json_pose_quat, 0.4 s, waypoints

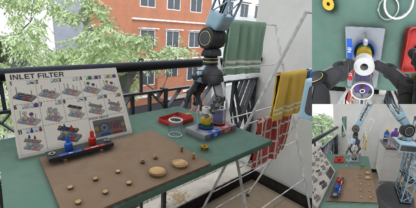R 629 52 119, 0 -1 -100, 99 14 0, 35, tips 0 -30 176, 30 94 177, 0 28 178, -30 95 177. Base. Camera -64 698 386, 83 -48 -27, -50 -87 2
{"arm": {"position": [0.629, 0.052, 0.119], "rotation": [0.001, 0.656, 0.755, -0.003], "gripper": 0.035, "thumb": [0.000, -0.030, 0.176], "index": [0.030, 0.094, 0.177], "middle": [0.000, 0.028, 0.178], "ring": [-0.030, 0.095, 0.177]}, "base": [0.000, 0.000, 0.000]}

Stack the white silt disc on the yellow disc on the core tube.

{"arm": {"position": [0.629, 0.052, 0.103], "gripper": 0.020, "thumb": [0.000, -0.019, 0.173], "middle": [0.000, 0.010, 0.172]}}
